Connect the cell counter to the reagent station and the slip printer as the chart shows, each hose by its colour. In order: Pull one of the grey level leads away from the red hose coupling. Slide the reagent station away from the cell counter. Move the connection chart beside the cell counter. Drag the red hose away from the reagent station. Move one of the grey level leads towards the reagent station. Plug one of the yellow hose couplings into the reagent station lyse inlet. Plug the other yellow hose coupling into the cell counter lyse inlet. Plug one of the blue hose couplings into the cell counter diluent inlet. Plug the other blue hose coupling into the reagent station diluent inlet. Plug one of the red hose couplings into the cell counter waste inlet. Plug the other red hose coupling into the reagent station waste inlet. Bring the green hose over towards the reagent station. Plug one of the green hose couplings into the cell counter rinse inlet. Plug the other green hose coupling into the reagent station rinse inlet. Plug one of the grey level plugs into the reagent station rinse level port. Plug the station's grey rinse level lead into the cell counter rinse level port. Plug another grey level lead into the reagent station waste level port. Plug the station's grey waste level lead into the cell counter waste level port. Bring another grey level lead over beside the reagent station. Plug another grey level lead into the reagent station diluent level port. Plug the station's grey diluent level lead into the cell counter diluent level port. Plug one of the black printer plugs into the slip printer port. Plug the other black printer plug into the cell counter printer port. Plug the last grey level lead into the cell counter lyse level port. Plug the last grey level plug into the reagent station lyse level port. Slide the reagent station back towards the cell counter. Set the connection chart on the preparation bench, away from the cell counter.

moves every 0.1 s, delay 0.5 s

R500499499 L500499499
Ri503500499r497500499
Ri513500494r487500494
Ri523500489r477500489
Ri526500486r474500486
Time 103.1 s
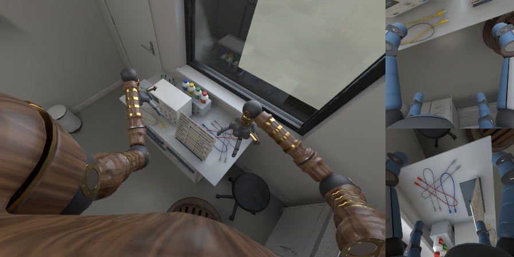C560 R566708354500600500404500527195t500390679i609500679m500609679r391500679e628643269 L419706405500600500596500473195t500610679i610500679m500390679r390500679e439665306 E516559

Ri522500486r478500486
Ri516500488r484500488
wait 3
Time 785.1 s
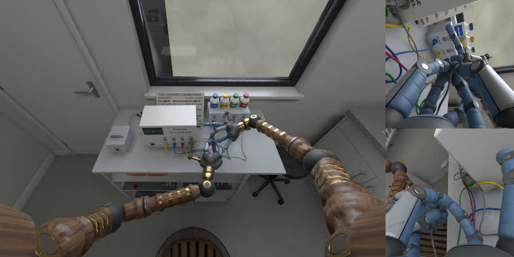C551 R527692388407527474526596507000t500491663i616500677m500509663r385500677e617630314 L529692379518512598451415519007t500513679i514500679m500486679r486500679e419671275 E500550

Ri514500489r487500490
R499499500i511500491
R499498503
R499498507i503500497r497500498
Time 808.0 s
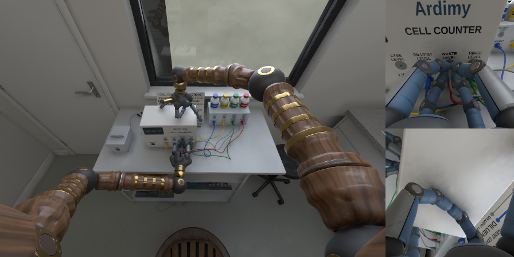C551 R482674421498600502535499594000t500492654i643500659m500507654r375500673e559572354 L483706388501512599572431508006t500513679i513501678m500487679r487500679e393647303 E500550

Rr504500502 L499500511
L499499511
hold
hold
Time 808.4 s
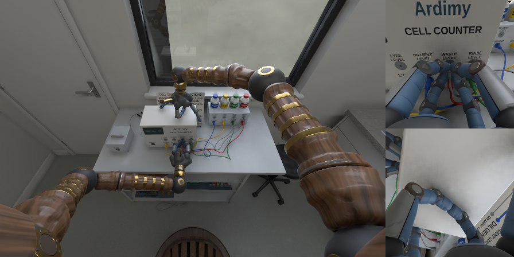C551 R483674421498600502535498594000t500492654i643500659m500507654r381500675e559573354 L484706389501513599572431508005t500512678i512500678m500487679r487500678e393647303 E500550

L499499506
L499499503
L500499500e500503496
L500499497e499503496
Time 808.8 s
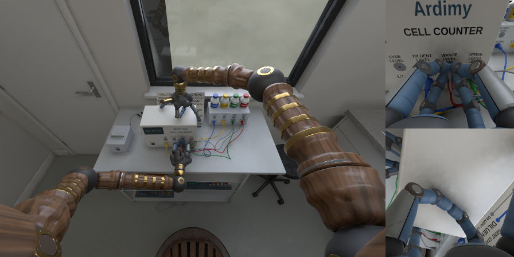C550 R482674422498600502535499594000t500492654i643500659m500507654r384500677e558573354 L484706391502513599572431508005t500512678i512500677m500487679r487499678e394646304 E500550

L500499495
Rt500498505m500501503 L501499495
Rm500500502
Rt500499505
hold
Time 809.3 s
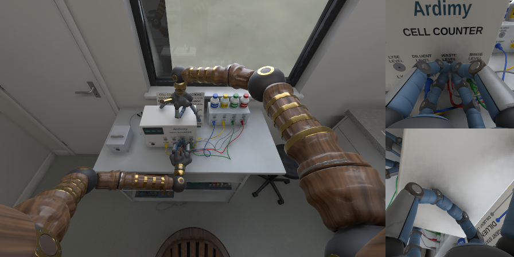C551 R482674421498600502535499594000t500492654i643499659m500507654r384500677e559572354 L483706390501513599572431508005t500512678i512500678m500487679r487500678e393647302 E500550

R503510498t500498505i495501504r499500499 Lt500479486i470500478m500534476r532500477
R503503498t500495505i496501503m500504504r491500495e490500500 Lt500491492i484500487m500519485r518500486
R503493498499501498500t500489508i499500501m500511507r478500487 Lt500512498i509500497m500493496r493500496
R505479497t500486508i500500501m500515508r477500486 Lt500524501i524500501m500476500r477500500
R509467495499503499500t500489505i504500497 L501498493t500526502i527499503m500473502r474500502
R520465492500506499500r487500490 L501496495t500518502m500477503r474500503
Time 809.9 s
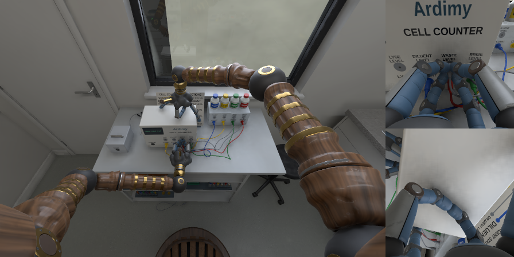C551 R482673421498600502535499594000t500492654i643499659m500507654r384500677e559572353 L483706389501512599572431508005t500512678i512500678m500487679r487500678e393647302 E500550

R531472490500508500500m500503501e529478498 L502496495t500506500i509500501m500491501r481500501
R537478491499510500500 L502495487i502500500r487499501
R539482492499512500500 L502492476t500499500
R539485490499513500500 L502486464
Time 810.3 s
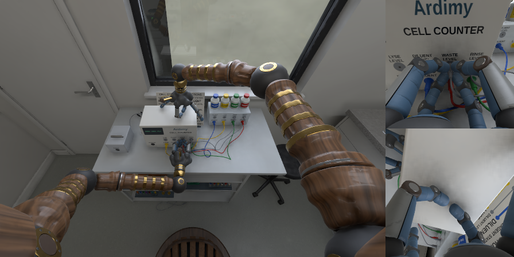C551 R484668419499600501536499593018t500480662i643500660m500518661r364500666e562566352 L484706387501513599572431508031t500528677i524500676m500476677r477500676e393647300 E500550

R540486489499513500500e535486491 L501480457r500499501
R540486489499513500500e533486490 L501472457r507500500
R540486489499514500500e531488490 L501467463500500499500r509500500
R539488489499514500500e530490489 L503467474496501495500
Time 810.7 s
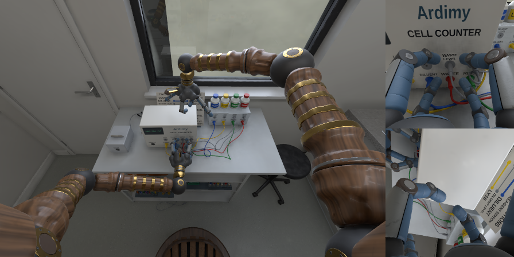C551 R497656416500600502549499587026t500477663i646500658m500522663r354500658e577556351 L484704384502513599572431508057t500539678i538500679m500462679r455500678e391647300 E500550

R539490490499514500500e528489488 L504469484492501490500
R539490490499514500500e527489487 L505472492489502488500
R539489490499514500500e527490486 L505475495488502488500
R539489489500514500500e527490485 L506478496488502488500r501500500
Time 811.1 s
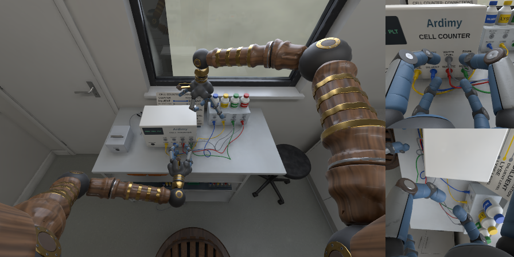C551 R514650412500600501565499576026t500477663i646500658m500522663r354500658e594549347 L484694366502513599572431508057t500538678i538500679m500462679r456499679e386645297 E500550

R539489489500514500500e526489484 L506478497488502488500
R540489489499514500500 L506477498488502488500
R540489489499513500500 L506477498489502488500
R539490490499512500500 L506477498490502489500
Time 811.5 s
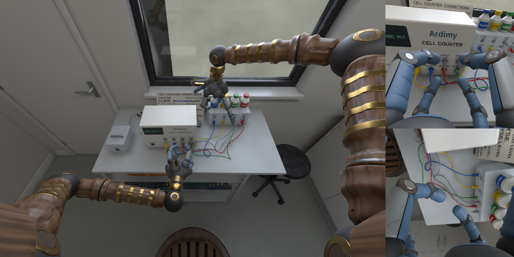C551 R531645408500600501580500560026t500477663i646500658m500522663r354500658e607542340 L486681360507526596561423516057t500538678i538500679m500462679r461500679e378641295 E500550

R538489490499511499500e520490482 L506480498492501492500e495497498
R537489490500510499500e518489482 L504488498496501496500
R533491490500508500500e517492483
R526493492499506500500
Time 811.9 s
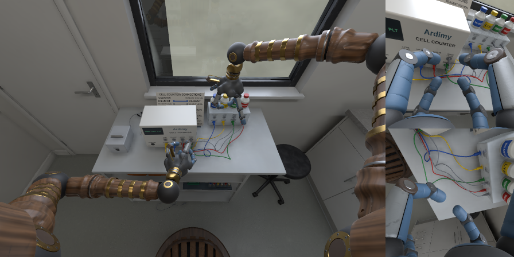C551 R548641404500600501591500541026t500477663i646500658m500522663r354500658e620537332 L489673359516541590547417530057t500538678i538500679m500462679r462500679e373638293 E500550

R517495495499504500500 L499500499500500500500
R507497497
R501499498
hold
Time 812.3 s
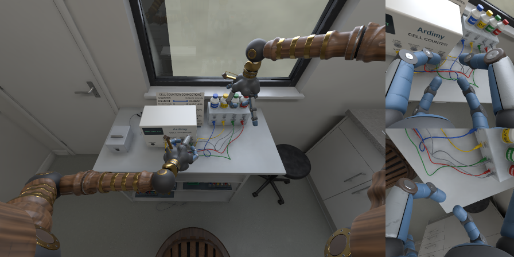C551 R563637401500600501596500527026t500477663i646500658m500522663r354500658e628533325 L491666359522548585539416537057t500538678i538500679m500462679r462500679e372637293 E500550

hold
hold
hold
R499499499 L499500498
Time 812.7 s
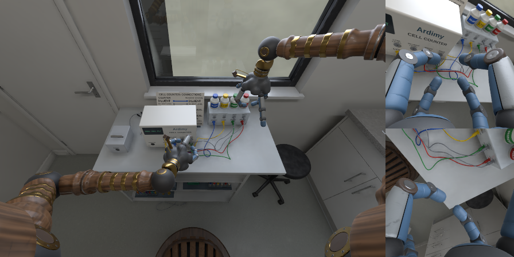C551 R571635399499600500598501521026t500477663i646500658m500522663r354500658e632531320 L491666359522548585539416537057t500538678i538500679m500462679r462500679e371637293 E500550

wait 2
R499499498
B500502500
B501507500
B502513500
